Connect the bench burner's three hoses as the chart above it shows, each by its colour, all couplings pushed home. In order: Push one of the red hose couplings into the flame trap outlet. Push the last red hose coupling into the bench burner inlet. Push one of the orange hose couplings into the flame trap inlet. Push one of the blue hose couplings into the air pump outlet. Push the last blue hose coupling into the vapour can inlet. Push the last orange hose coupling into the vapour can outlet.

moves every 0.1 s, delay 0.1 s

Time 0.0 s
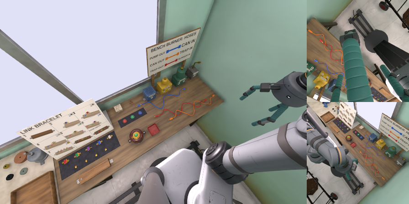C561 R614615301500600500554500416128e573538260 E558562

hold
B500500502
B502500507
B504500514
B506500521
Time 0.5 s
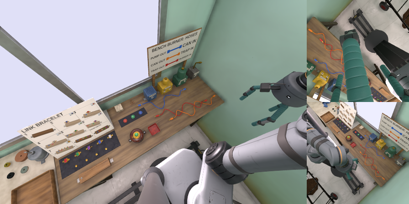C561 R614615301500600500554500416128e573538260 E558562

B507500527
B509499534
B511499540
B514499546
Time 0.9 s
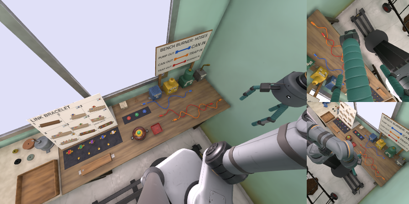C561 R614615301500600500554500416128e573538260 E558562

B516498552
B517497558
B519495562
B521494567
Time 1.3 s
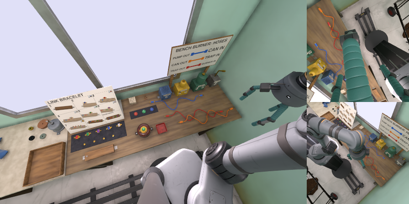C562 R614615301500600500554500416128e573538260 E558562

B522493570
B523491574
B524490577
B525488580
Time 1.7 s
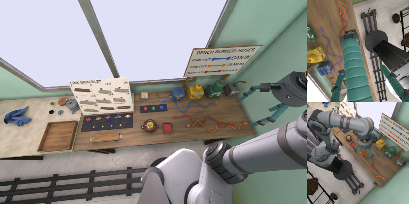C561 R614615301500600500554500416128e573538260 E558562

B525485582
B524483582
B523482583
B523480584
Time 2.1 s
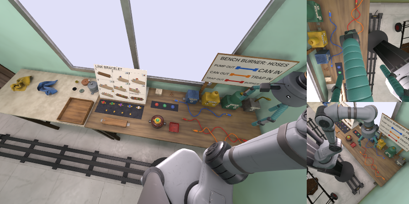C561 R614615301500600500554500416128e573538260 E558562

B521478584
B519478582
B518478580
B515477578
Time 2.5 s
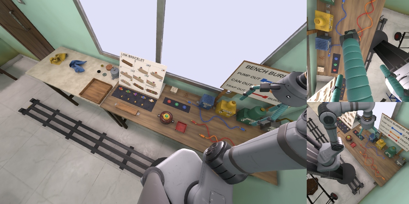C561 R614615301500600500554500416128e573538260 E558562

B513477576
B511479573
B509480569
B507481565
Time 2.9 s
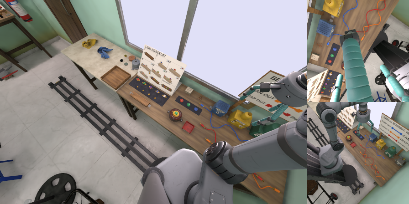C561 R614615301500600500554500416128e573538260 E558562

B505482560
B504484555
B503486550
B502488544
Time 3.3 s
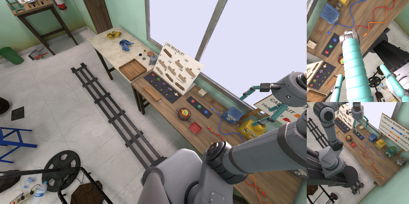C561 R614615301500600500554500416128e573538260 E558562

B502489538
B501491531
B500493524
B500496518
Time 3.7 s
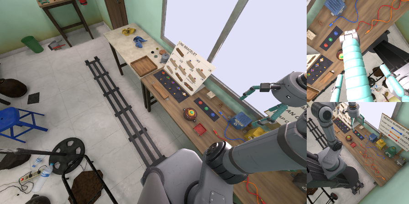C561 R614615301500600500554500416128e573538260 E558562

B500497511
hold
hold
hold
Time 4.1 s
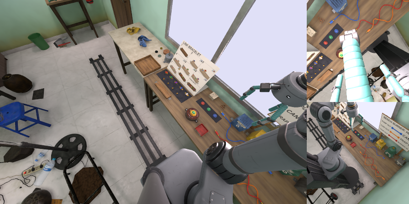C561 R614615301500600500554500416128e573538260 E558562

hold
hold
E491500
E468500
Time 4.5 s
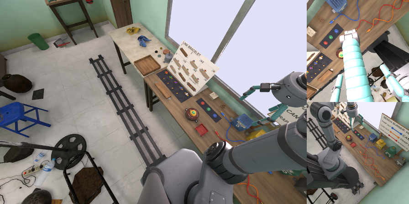C561 R614615302500600500554500416128e573538260 E557562

E436500
E410500
E402500
E415500
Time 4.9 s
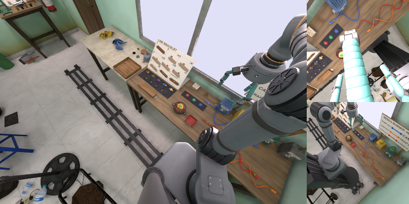C561 R586615335500600500578500438128e560538282 E539562

E445500
hold
hold
hold
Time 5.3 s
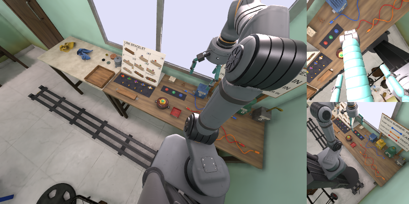C561 R566615349500600500588500453128e550538292 E528562

hold
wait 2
R497505505501500500460
R494511513503501500460
R490520523506502499460
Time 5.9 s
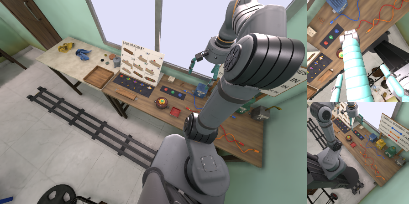C561 R565616351500600501589501453125e550538294 E528562

R485528531508503499460
R482533536510504499460
R482536539512505498460
R482537538514507499460
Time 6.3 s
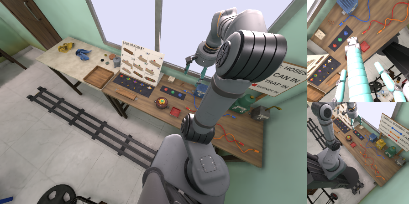C561 R558629364502599513586505449091e546540300 E528562

R483536536515509500460
R487536534515510499467
R491537532516510499500
R497538529517510499500
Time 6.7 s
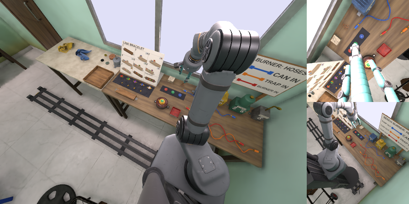C561 R552645380506595532579515440055e540544309 E528562

R504538525517509499500
R511540520516507500500
R518542514515504502500
R525543507513498505500
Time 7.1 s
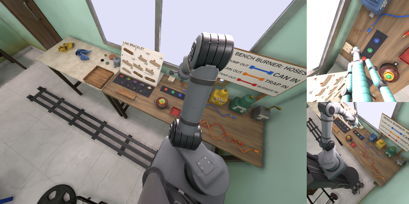C561 R555663390511585551571530436044e541555319 E528562

R528543500510494508500
R524539492507491512500
R518533484504489514500
R514527477503488516500
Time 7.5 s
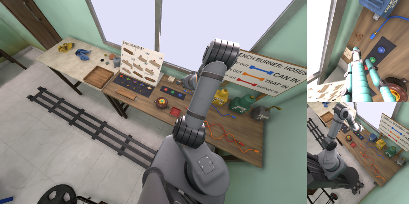C562 R565680389495578562571546447044e566567330 E528562

R514523473502488517500
R516519469501489518500
R516516466501490518500
R516514462502492518500
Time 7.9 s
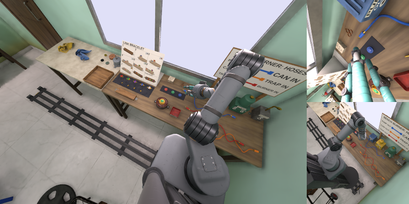C562 R571690378467572561565564460044e597580328 E528562

R516514459502493518500
R518515456503493518500
R519516453503494518500
R517517453503496517500
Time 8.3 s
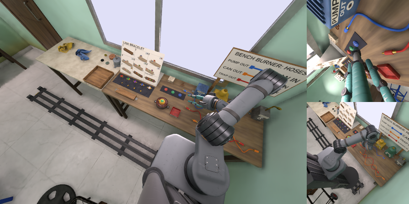C562 R579696360443558559550581468044e626597315 E528562

R513517457502497515500
R508514468501498510500
R505509480501499506500
R502505490
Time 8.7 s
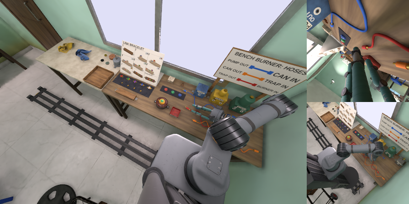C561 R583703344431543558534590473044e640613302 E528562

hold
hold
hold
hold
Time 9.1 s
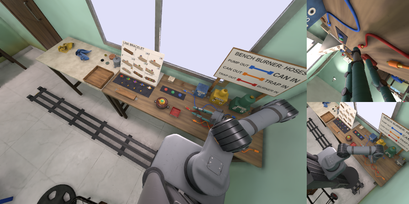C561 R584704342430542558533591473044e641614301 E528562

R496503504500500500487
R491506508e489506507
R486510513
R483513516500500500491
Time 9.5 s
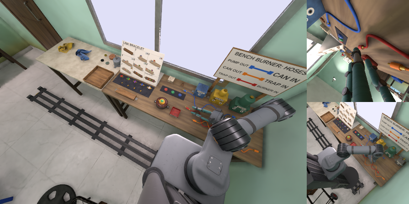C561 R581705345430542558533591473034e637616304 E528562

R487514513
R492513508
R496510503
R498506501
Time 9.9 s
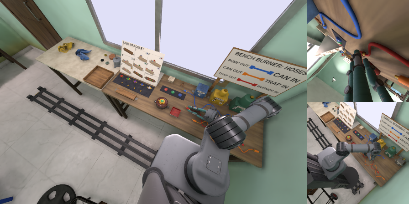C561 R576711349430542558532591473028e633622309 E528562

R500504500
R501502500499500500472
R500502501
hold
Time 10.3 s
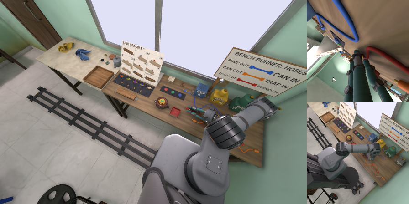C561 R576712350430542557532591473027e633623309 E528562

R499501500500500500500
hold
hold
hold
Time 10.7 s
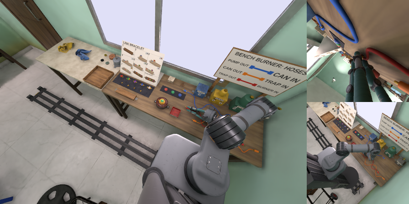C561 R576713350430542558532591473018e633623309 E528562

hold
hold
hold
hold
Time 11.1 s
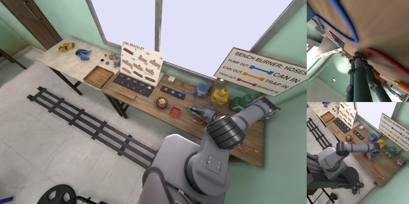C561 R576713350430542558532591473018e632623309 E528562

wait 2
R500496500
R501491500500501500500
R506485500500504500500
R512480501500508500500
